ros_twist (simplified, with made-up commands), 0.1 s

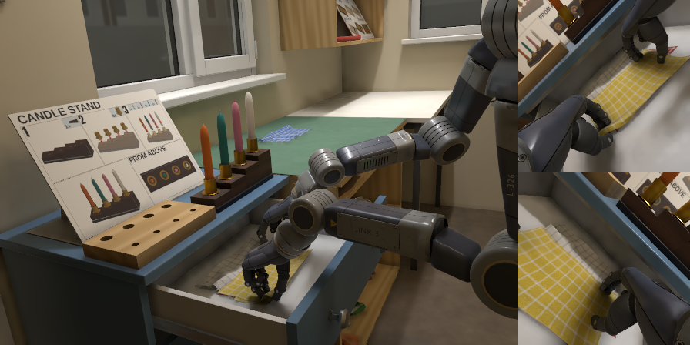R 554 -75 639, 2 0 -100, 99 11 2, 47, tips 15 16 125, 24 77 125, 6 78 126, -10 40 66, -21 40 59. L 493 116 641, 3 -1 -100, -98 20 -3, 15, tips 15 -33 125, 23 -62 125, 6 -63 125, -10 -40 66, -21 -39 60. Base. Camera 151 787 1121, 44 -85 -29, -90 -44 -8

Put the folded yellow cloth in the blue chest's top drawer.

right_twist: {linear: {x: 0.000, y: 0.000, z: 0.000}, angular: {x: 0.00, y: 0.00, z: 0.00}}
right_gripper: {position: 0.049}
right_thumb: {thumb_x: 0.000, thumb_y: 0.000, thumb_z: 0.000}
right_index: {index_x: 0.000, index_y: 0.000, index_z: 0.000}
right_middle: {middle_x: 0.002, middle_y: 0.009, middle_z: -0.007}
right_ring: {ring_x: 0.000, ring_y: 0.000, ring_z: 0.000}
right_little: {little_x: 0.000, little_y: 0.000, little_z: 0.000}
left_twist: {linear: {x: 0.000, y: 0.000, z: 0.000}, angular: {x: 0.00, y: 0.00, z: 0.00}}
left_gripper: {position: 0.000}
left_thumb: {thumb_x: 0.000, thumb_y: -0.021, thumb_z: 0.000}
left_index: {index_x: 0.000, index_y: 0.017, index_z: 0.000}
left_middle: {middle_x: 0.000, middle_y: 0.015, middle_z: 0.000}
left_ring: {ring_x: 0.000, ring_y: 0.000, ring_z: 0.000}
left_little: {little_x: 0.000, little_y: 0.000, little_z: 0.000}
cmd_vel: {linear: {x: 0.000, y: 0.000}, angular: {z: 0.00}}
